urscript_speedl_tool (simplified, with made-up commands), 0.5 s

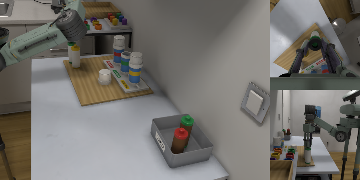R -310 486 1271, 0 100 0, 29 0 96, 40. Base. Camera 652, 4 53 85, 100 -8 0

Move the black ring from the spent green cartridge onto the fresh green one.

speedl(in_tool([0.000, 0.000, 0.024, 0.00, 0.00, 0.02]), a=5)
rq_move(188)
set_base([0.000, 0.000, 0.000])
